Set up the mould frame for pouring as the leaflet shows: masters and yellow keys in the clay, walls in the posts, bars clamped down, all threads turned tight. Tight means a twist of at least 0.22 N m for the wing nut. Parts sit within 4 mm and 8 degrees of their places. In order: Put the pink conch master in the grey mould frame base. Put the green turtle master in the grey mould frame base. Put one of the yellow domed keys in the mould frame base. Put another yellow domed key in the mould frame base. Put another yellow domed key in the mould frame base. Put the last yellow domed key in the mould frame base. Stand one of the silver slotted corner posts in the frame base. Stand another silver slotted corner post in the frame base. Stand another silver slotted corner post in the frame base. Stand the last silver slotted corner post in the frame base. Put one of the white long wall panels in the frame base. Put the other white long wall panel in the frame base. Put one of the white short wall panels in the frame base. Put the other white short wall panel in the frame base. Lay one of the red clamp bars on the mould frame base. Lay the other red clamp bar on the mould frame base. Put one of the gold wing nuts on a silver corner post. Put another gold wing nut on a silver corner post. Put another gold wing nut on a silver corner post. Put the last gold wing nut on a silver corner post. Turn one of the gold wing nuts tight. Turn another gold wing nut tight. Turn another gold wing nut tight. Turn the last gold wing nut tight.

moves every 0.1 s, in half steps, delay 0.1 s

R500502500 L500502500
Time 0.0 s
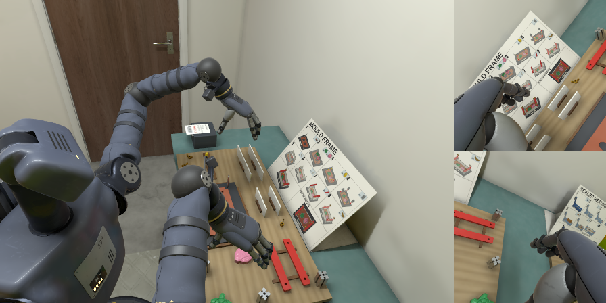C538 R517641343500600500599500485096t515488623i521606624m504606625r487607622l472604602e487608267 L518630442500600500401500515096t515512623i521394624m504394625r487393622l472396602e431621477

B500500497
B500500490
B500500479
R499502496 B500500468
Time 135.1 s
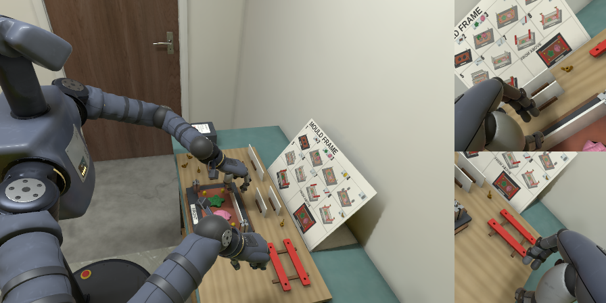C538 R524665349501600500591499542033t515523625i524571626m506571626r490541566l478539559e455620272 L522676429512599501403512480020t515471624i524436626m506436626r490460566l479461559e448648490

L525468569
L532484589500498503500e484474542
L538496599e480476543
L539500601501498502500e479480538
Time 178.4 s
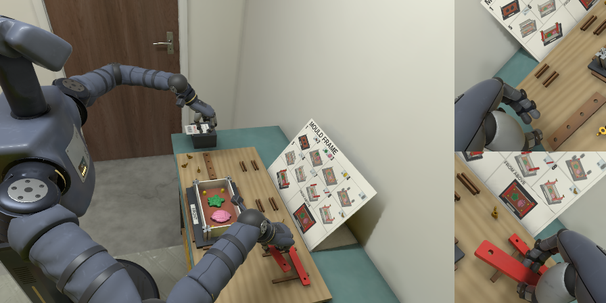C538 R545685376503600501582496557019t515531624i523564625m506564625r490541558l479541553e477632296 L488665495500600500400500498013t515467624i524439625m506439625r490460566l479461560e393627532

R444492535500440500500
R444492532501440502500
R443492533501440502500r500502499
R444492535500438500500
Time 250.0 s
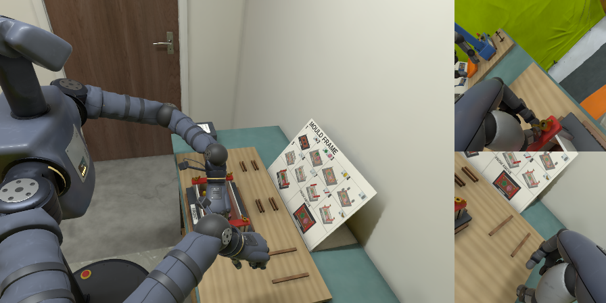C538 R524665349501600500591500542016t514525624i515569625m506544574r490540565l478539560e456615272 L501683391503599489494511599000t514464624i517448626m506457571r490460563l480463558e454643483

Lt500504500i499496500
Lt501508500i499488500m500500501r500500501l500499501
Lt501514500i499483500m500500502r500500502l499499500
Lt501509500i499486500l499498501
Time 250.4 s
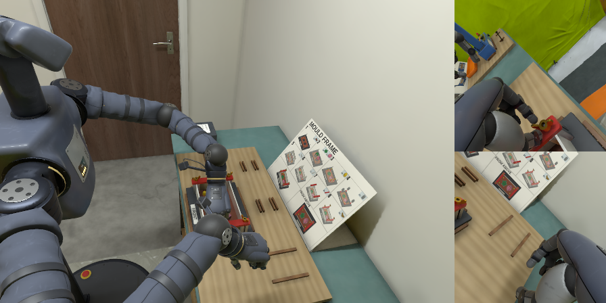C538 R524665349501600500591500542018t514524624i515570625m506544574r490540565l478539560e456615272 L501683391503599490494511599010t514472624i516438625m506457572r490460564l480463558e454643483

Lm500500502
Li499498500r500500501
L500494500t500499500l500499501
L500480500m500500501
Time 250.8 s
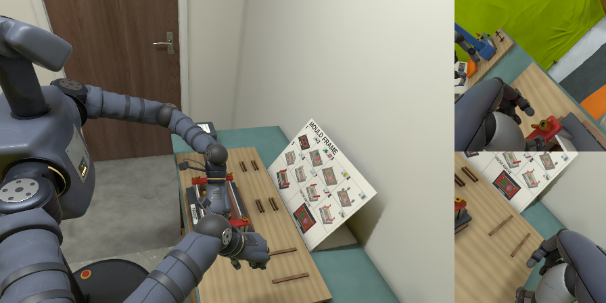C538 R524665349501600500591500542018t514524624i515570625m506544574r490540565l478539560e456615272 L501683391503599489494511599018t515477624i515430625m507457573r490460566l479461559e454643483

R496496505500498500500 L498468501
R489486516500496500500 L498462501
R477484535500490500500 L498458507
R463494561500484500500 L497454512e505466514
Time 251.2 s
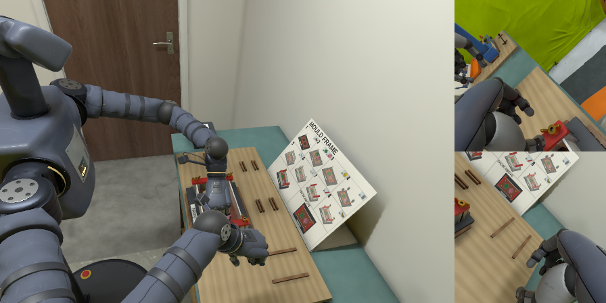C538 R522662353501600500589499546018t514524624i515570625m506544574r490540565l478539560e457615273 L501674391503599489494511599017t515476624i515430625m507457574r490460566l479461560e455639484

R452504579500478500500 L492454526501500502500
R445506587500476500500 L489454541504500502500
R442506589500476500500 L481464562
R443506591500474500500 L475480579504500502500
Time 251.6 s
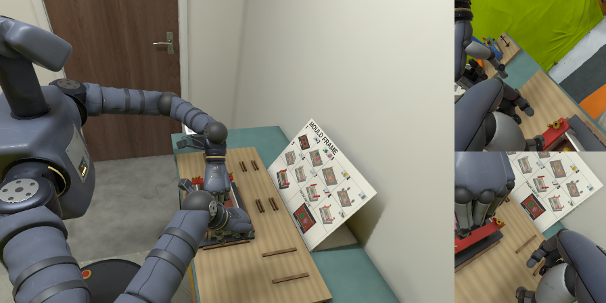C538 R511663371501600500580499560018t514524624i515570625m506544574r490540565l478539560e465616279 L498664400503600491494509599017t515476624i515430625m507457574r490460566l479461560e453633491

R445512589500476500500e550502550 L471494595505500504500
R448524584501476502500e547504552 L469500599505500504500
R458542570501480502500 L470502600506500501500
R469560549500486500500 L469502599507500502500
